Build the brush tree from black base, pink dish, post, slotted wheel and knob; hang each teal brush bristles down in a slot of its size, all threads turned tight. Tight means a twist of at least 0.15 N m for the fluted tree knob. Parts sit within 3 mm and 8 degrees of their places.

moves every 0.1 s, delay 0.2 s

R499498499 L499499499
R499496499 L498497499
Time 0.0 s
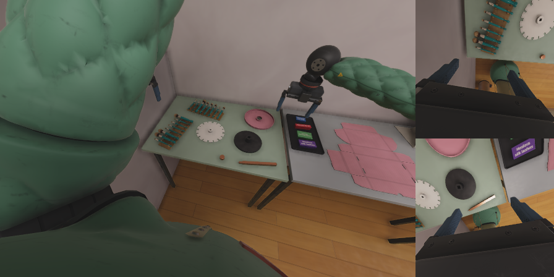C550 R594602377500600500593500463110e676560282 L429596398500600500593500463110e507459339

R498490499e498495504 L498491499e503498506
R498482499e497486504 L499483499e502490506
R498475499e498480504 L498476499e503485505
R499472499e498479504 L498473499e505485503
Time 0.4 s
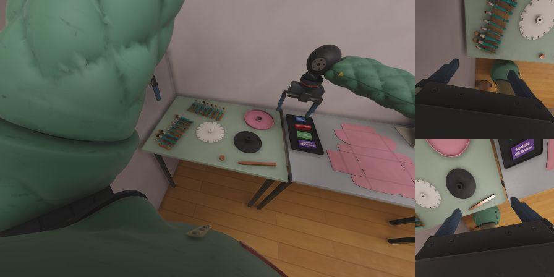C550 R594602377500600500593500463110e676560282 L429595397500600500593500463110e506459339

R499473500e497480504 L499474500e504485504
R499477499e497482504 L499477500e503486505
R498479500e497483504 L498479500e503487506
R498479500e497482504 L498480499e503487506
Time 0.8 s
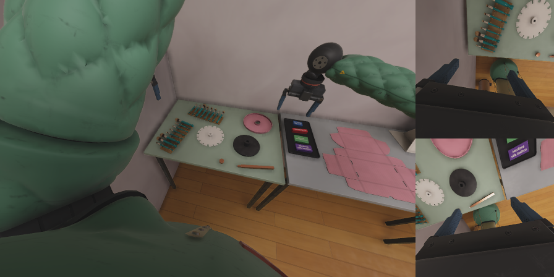C550 R594600377500600500593500463110e676559282 L429594398500600500593500463110e507459338

R498479499e498482504 L498480499e503487506
R498478499e498482503 L498479499e503486506
R498481499e498484503 L498482499e502487508
R499488499e498488503 L499488499e501491509
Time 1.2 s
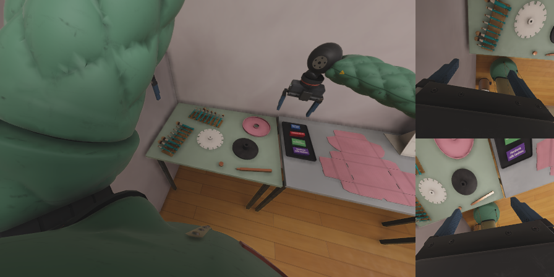C550 R594601377500600500593500463110e676559282 L429594398500600500593500463110e507459338

Re498497503 L499496499e502500508
Le503507506
hold
hold
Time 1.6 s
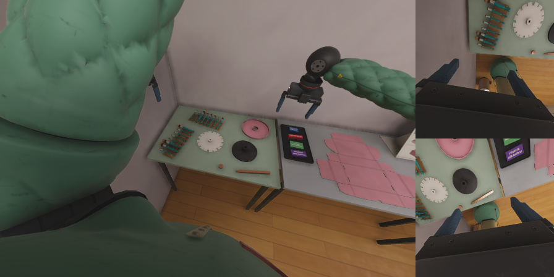C550 R594603377500600500593500463110e676560282 L429596398500600500593500463110e506460339

R498497499
B500498500
B501491500
B503481500
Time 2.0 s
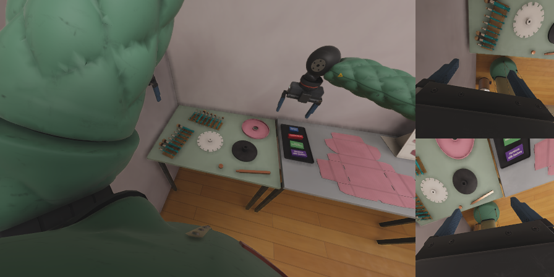C550 R594602377500600500593500463110e676560282 L429596397500600500593500463110e507459339

B504471500
B505463500
B506456500
B507450500
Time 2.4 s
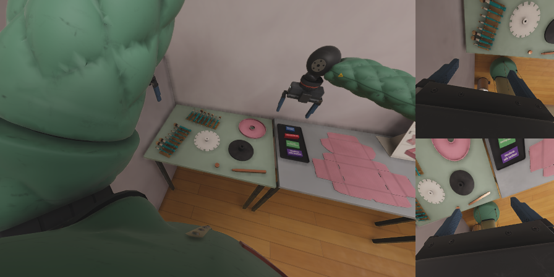C550 R595602377500600500593500463110e675560281 L431596397500600500593500463110e506459339

B507449500
B507449499
B506451499
L495500500 B506453499
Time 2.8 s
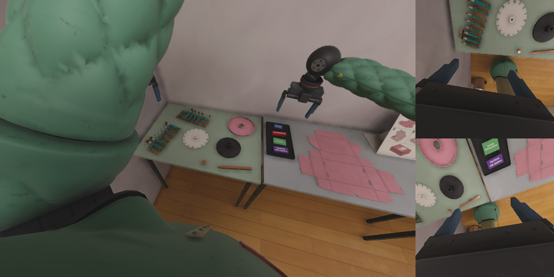C550 R594603377500600500593500463110e672560283 L429596397500600500593500463110e503459340

B505460500
B504467500
B503476500
B502487499
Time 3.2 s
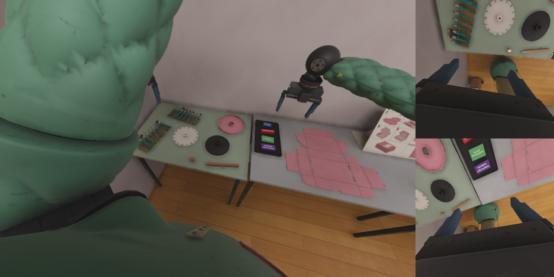C549 R593602377499600500593500463110e673560283 L428596398499600500593500463110e503459340

hold
hold
hold
hold
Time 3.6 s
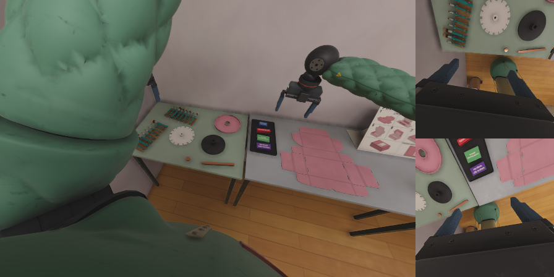C550 R593602378500600500593500463110e674560283 L428596398500600500593500463110e504459340

hold
hold
hold
hold
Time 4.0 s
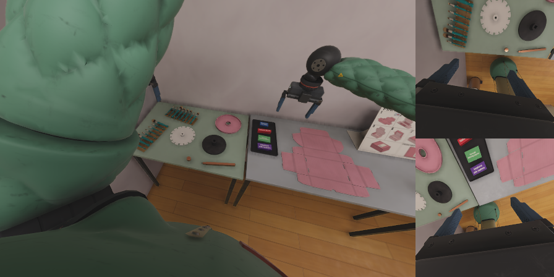C550 R594602377500600500593500463110e676560282 L429596398500600500593500463110e506459339

hold
hold
L489499509498504502460
L479499521495510504460
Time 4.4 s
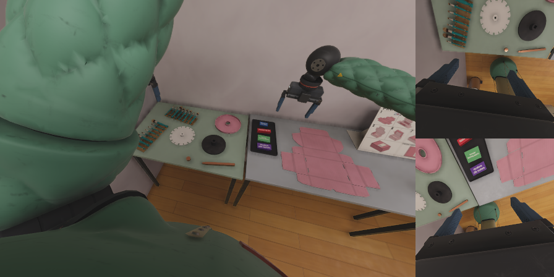C550 R594602377500600500593500463110e676560282 L429596398500600499593500462110e506459339

R500499499 L467499537492516507460e494532537
L459499548489520510467e493541543
L456499555488523515500e500551544
L457498557488525518500e507559541
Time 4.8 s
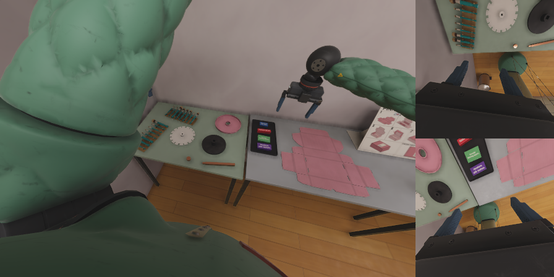C549 R594602377500600500593500463110e676560282 L417595412489599490583503444060e503469352

L462495557487525521500e512564537
L465493558487526524500e514569534
L470492558487526525500e514571530
L475492557487525526500e512572526
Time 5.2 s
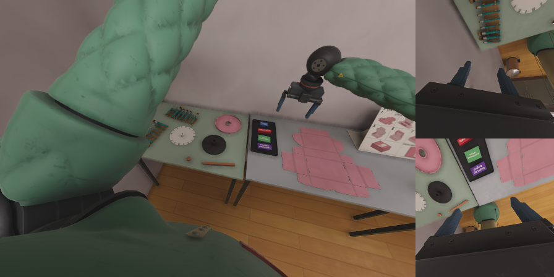C550 R594602377500600500593500463110e676560281 L401594436456588481555509417060e506492365

L478491556487524526500e510574523
L481490557486524526500e508574519
L485489555486524527500e505574517
L488489552486523527500
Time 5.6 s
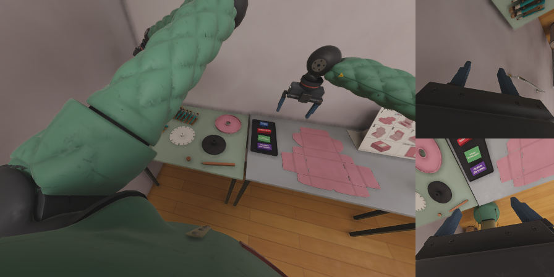C550 R594602377500600500593500463110e676560281 L391591460422561486520503402060e510518374

L492489549486522527500
L495488547487522527500
L499488544486523527500
L502488541486522528500e494567502
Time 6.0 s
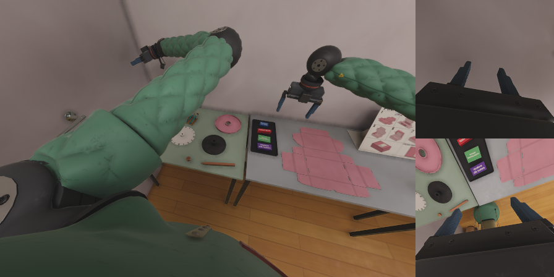C550 R594602376500600500593500463110e676560281 L387586482404526506490483402060e511545377

L505489537486522528500
L506489533486523528500
L508490527485523527500
L511492521485523526500
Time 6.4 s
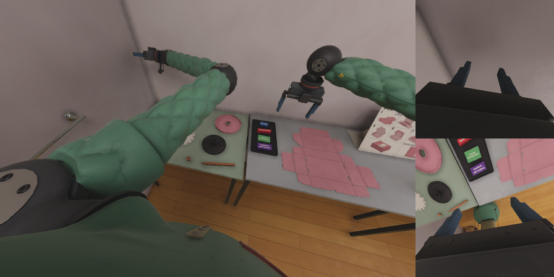C550 R594602376500600500593500463110e676560281 L389582499407492535472455415060e511571376

L513493514486521524500e485575484
L513496507487519521500
L512496502488516519500
L513500498489515518500
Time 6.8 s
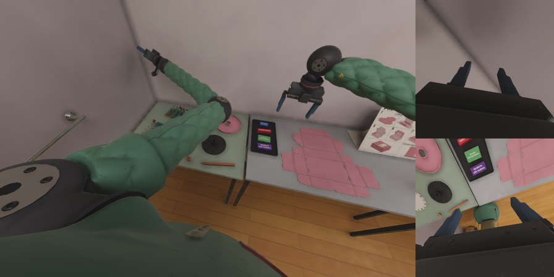C550 R594602376500600500593500463110e676560281 L394579506427474564470429437060e508601368

L514501495490514517500
L514502493491514516500
L516503490492514516500e432568471
L518505487493514516500e429559470
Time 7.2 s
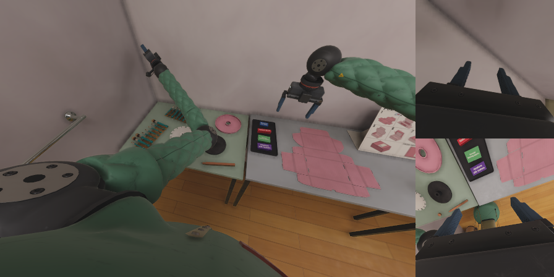C550 R594602377500600500593500463110e676560281 L401580505449471581478413455060e489634357

L520505484492515517500e425550470
L526508478491516519500e422545466
L534512470490518521500e425539461
L542517463489517521500e439533460
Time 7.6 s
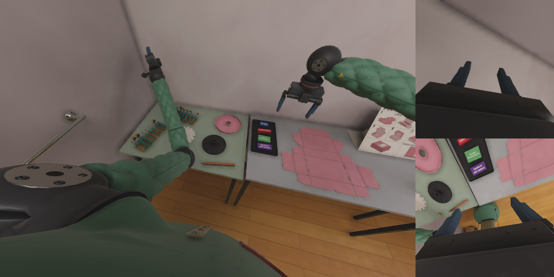C550 R594602377500600500593500463110e676560281 L413585497478474594496404473060e460657342

L549517459489513520500
L554518457488509519500
L556518456489506517500
L555518457489505515500e504515470
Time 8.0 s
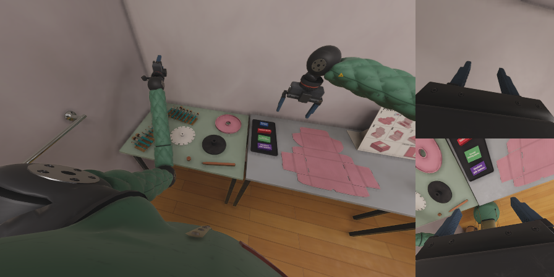C550 R595602377500600500593500463110e677560282 L431593483498487599518402487060e444670324

L555518457489505514500
L552517457489505513500
L553518456489505513500
L553517457489506512500e510508479
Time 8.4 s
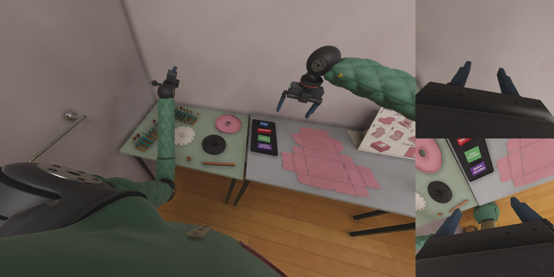C550 R595602377500600500593500463110e676560282 L454602466505504600538407502060e446676311

L553517457489506512500e507506482
L553518455488507512500
L551518456488508511500
L547516460489508510500
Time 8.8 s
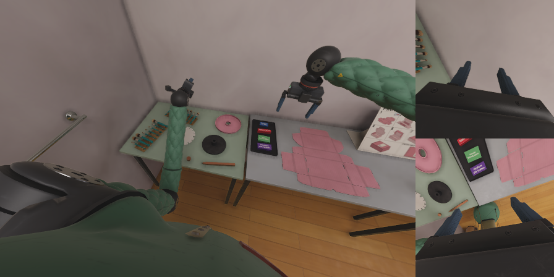C549 R595602377500600500593500463110e676560282 L477611448511522597554417513060e450680301

L537512468491507508500e506501496
L524507479494505505500
L509503491497503502500
hold
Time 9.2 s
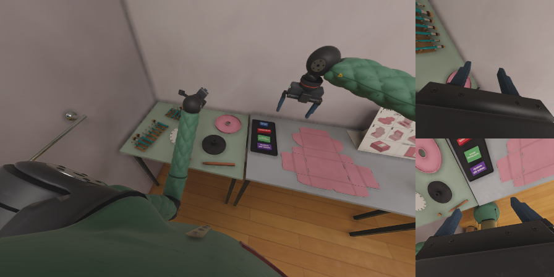C549 R594602378500600500593500463110e676560282 L493617435516536592565426518060e452681297

hold
L499498499500500500500
hold
hold
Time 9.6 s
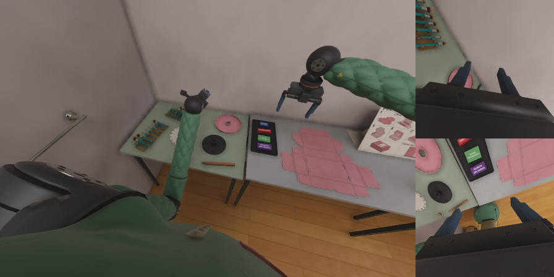C549 R595602378500600500593500463110e676560282 L494617434517537591566427518060e452681296

hold
hold
L497498499
hold
hold
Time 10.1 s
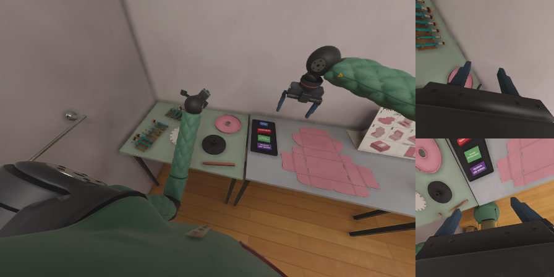C549 R594602378500600500593500463110e676560282 L494617434517537591566427518060e452681297

hold
B501500502
B504499509
B510498520
B515498531
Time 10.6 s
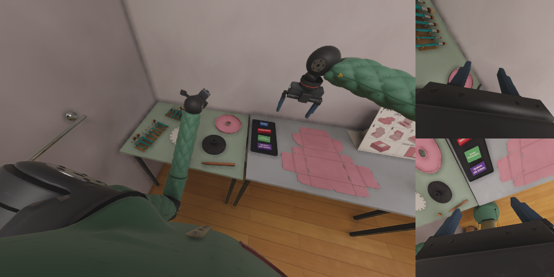C549 R595602378500600500593500463110e676560284 L494616434517537591566427518060e452681297

B520498541
L498500502 B524497550
B529497559
B531497562
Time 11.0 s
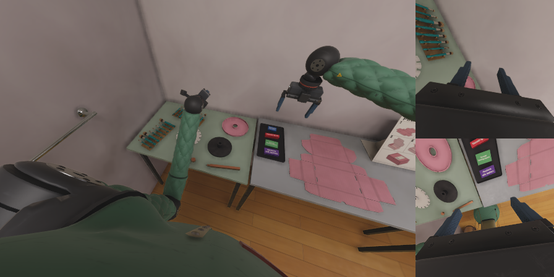C549 R595603379500600500593500463110e675560289 L494617435517537591566427518060e451681298

B533497567
B533497568
B534497569
B532497566
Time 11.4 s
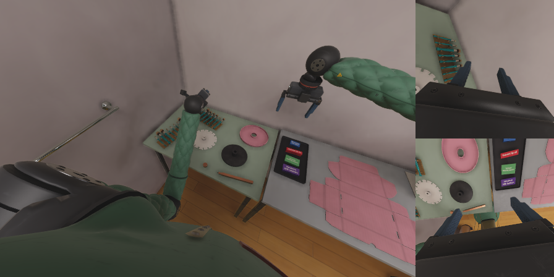C549 R594603378500600500593500463110e675560289 L493617434517537591566427518060e451681297

B531497565
B528497557
B525497550
B520498540
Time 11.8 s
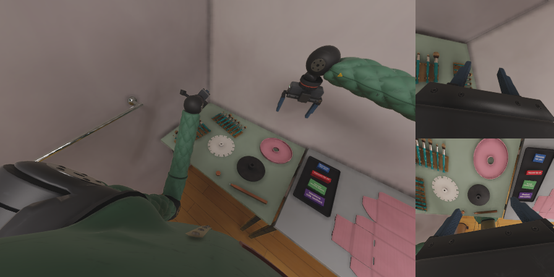C550 R594602377500600500593500463110e675560287 L493617434517537591566427518060e451681297

B514499529
B508499519
hold
hold
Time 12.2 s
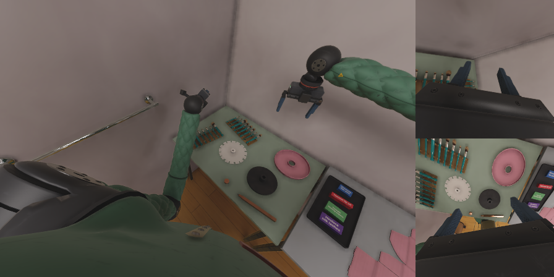C550 R594602377500600500593500463110e676560282 L493616433517537591566427518060e452681295

hold
hold
hold
hold
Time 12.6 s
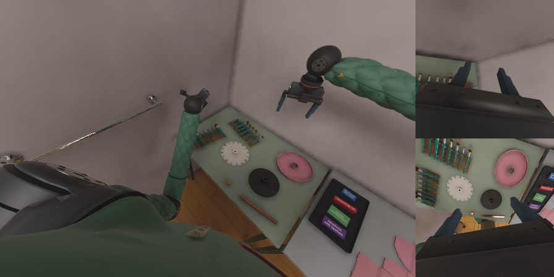C549 R595602378500600500593500463110e676560283 L494616434517537591566427517060e452681297

hold
hold
R500499498500500500460
R511503495500502500460
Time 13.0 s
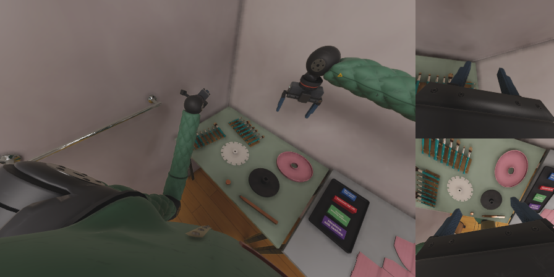C550 R594602377500600500593500463110e676560282 L494616434517537591566427518060e452681297

R524510492500506500460
R535525488500515500461
R540541487500523500500
R538553487500529500500
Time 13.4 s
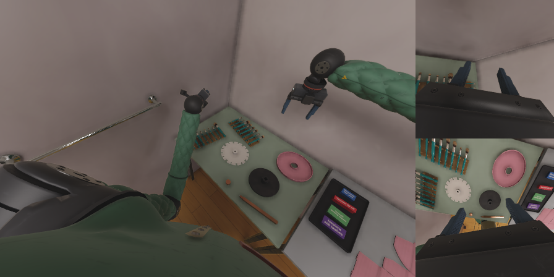C549 R604608375500600500588500453063e680562275 L494616434517537591566427518060e453681297

R531556490501531499500
R526559491500532499500
R524560492500533500500e501524485
R522563492500534500500
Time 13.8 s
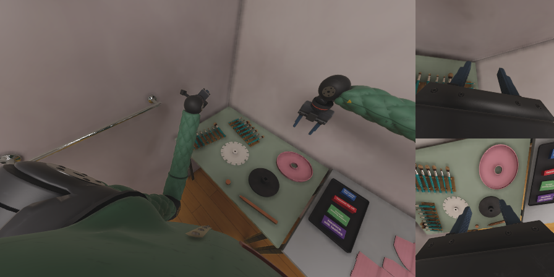C549 R617629371500600500564500423063e683573263 L493616434517537591566427518060e452681297

R520562492501534499500
R520564493500535499500
R518563494500535500500
R517565494501536500500
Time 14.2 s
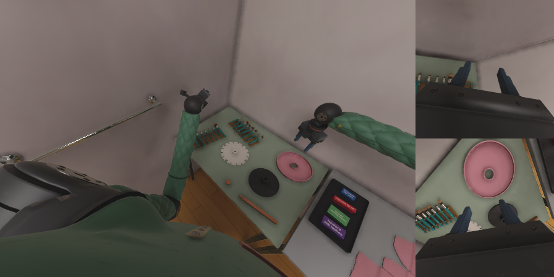C549 R627657368500600500519500402063e683584256 L493617434517537591566427518060e452681297

R515560494501534499500
R512549495500527499500
R508533497500519500500
R504518498501511500500e496508504
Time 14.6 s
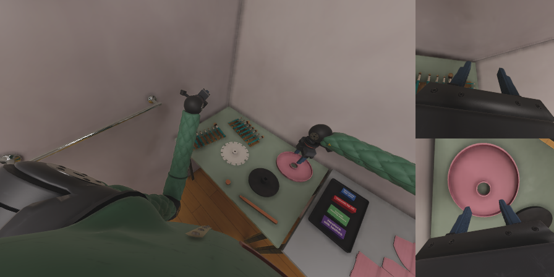C549 R634684366500600500468500405063e680595253 L493617434517537591566427518060e452681297

R500506499
hold
hold
hold
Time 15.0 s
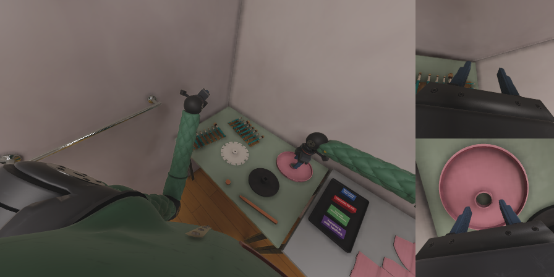C549 R636691366500600500456500410063e680597253 L493617434517537591566427518060e452681297

hold
R499498499
R498497499
hold
R498497499
hold
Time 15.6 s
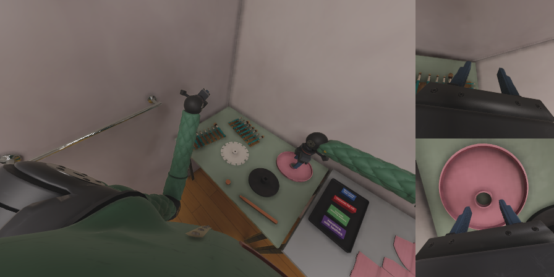C549 R636691366500600500456500410063e680597253 L493617434517537591566427518060e452681297

hold
R500503500
R502509500
R502512499
R501512499
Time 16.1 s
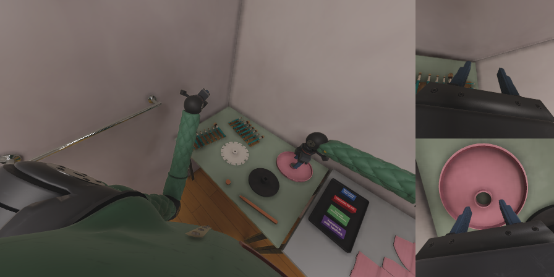C549 R637693366500600500456500410063e680598253 L493617434517537591566427518060e452681297

R500511499
R500510499500501499500
R500507499
R499504499500500500480
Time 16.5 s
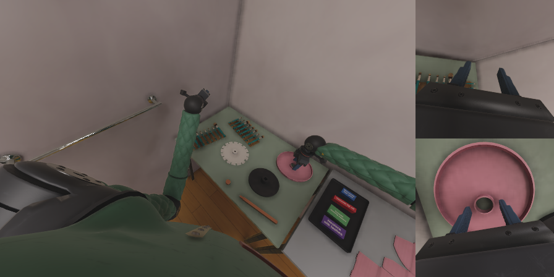C549 R637698365500600500456500410063e679600254 L493617434517537591566427518060e452681297

hold
hold
hold
R499496500
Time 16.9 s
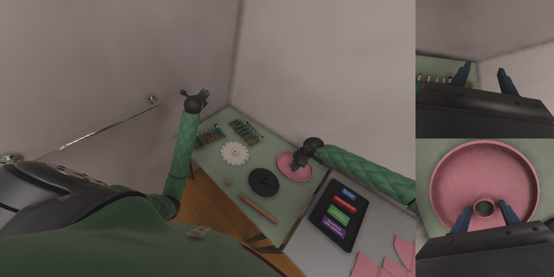C549 R637700365500600500456500410047e679600254 L493617434517537591566427518060e452681297

R499484500
R496470498
R483462492
R466461484
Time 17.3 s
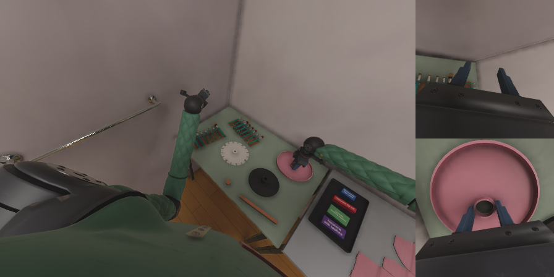C549 R637694365500600500456500410046e680598253 L493617434517537591566427518060e452681297

R450473476
R441488472
R435496470
R437499471
